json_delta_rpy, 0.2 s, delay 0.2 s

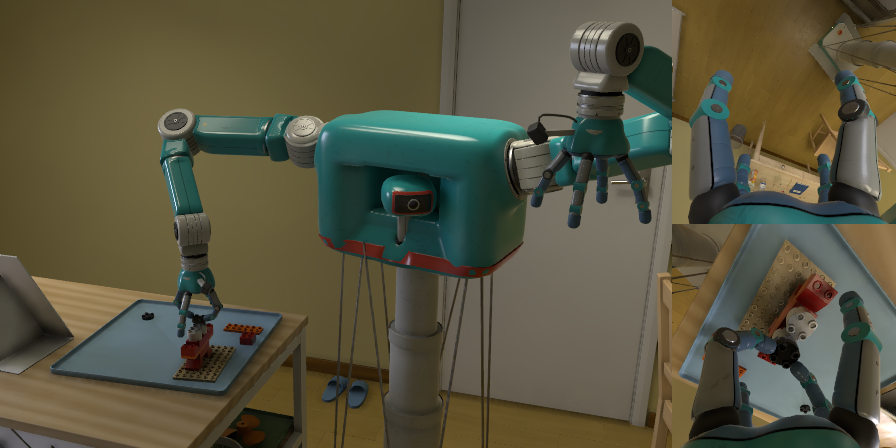R 303 -397 108, -1 1 -100, 24 -97 -1, 26, tips 0 -20 112, 76 0 121, 0 19 111, -80 0 120. L 386 447 519, 0 0 -100, 0 -100 0, 126, tips 0 73 123, 73 0 123, 0 -73 123, -73 0 123. Base. Camera 1367 673 779, -80 -53 -29, -55 84 0

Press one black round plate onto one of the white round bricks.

{"right": {"position": {"x": 0.3, "y": -0.4, "z": -0.8}, "grip": 0.09}}
